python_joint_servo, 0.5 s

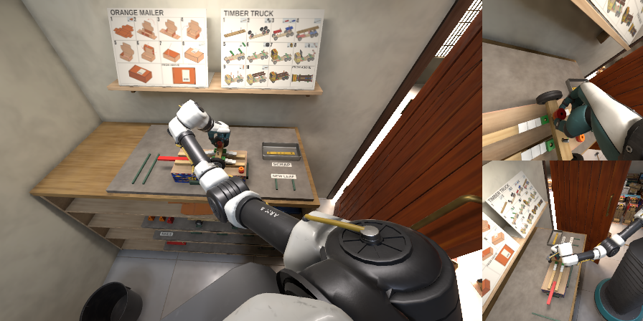R joints 50 -5 56 -41 -98 73, 615 -283 186, 0 0 -100, 21 -98 0, 10, tips 15 30 124, 16 63 125, 7 45 63, -10 43 56, -22 42 51. Torso joints 445. Base. Head -33 46. Camera 63 -46 689, 58 -37 -72, -54 -84 0
arm.servo_j([0.879, -0.095, 0.978, -0.712, -1.702, 1.278])
arm.gripper.move(0.010)
arm.move_thumb(0.015, 0.030, 0.124)
arm.move_index(0.016, 0.063, 0.125)
arm.move_middle(0.007, 0.045, 0.063)
arm.move_ring(-0.010, 0.043, 0.056)
arm.move_little(-0.022, 0.042, 0.051)
torso.move(0.445)
base.move(0.000, 0.000, 0.000)
head.move(-0.567, 0.800)

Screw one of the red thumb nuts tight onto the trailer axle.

arm.servo_j([0.954, -0.096, 0.830, -0.718, -1.771, 1.483])
arm.gripper.move(0.000)
arm.move_thumb(0.017, 0.044, 0.120)
arm.move_index(0.018, 0.048, 0.120)
